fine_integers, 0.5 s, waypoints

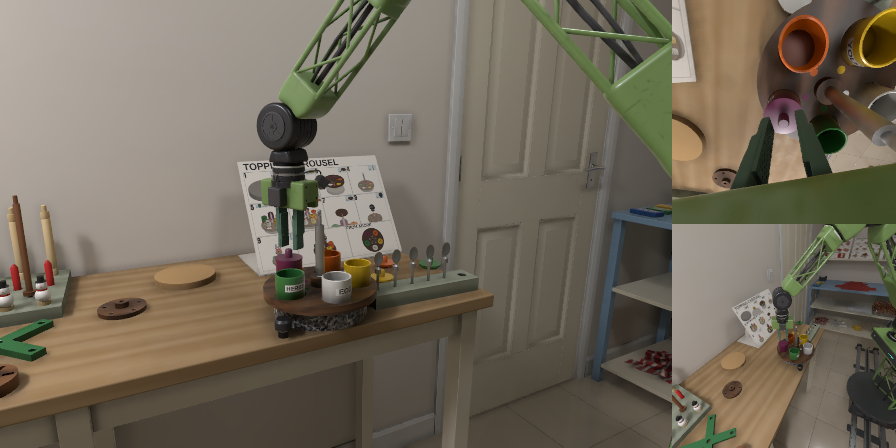R 826 173 118, 0 0 -100, -99 -11 0, 28. Base. Camera 168 758 376, 66 -72 -23, -74 -67 0
82592,17311,11831,23354,-20980,-28,2824,0,0,0

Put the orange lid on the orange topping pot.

82599,6463,12371,23284,-21099,-35,2824,8,11,-1
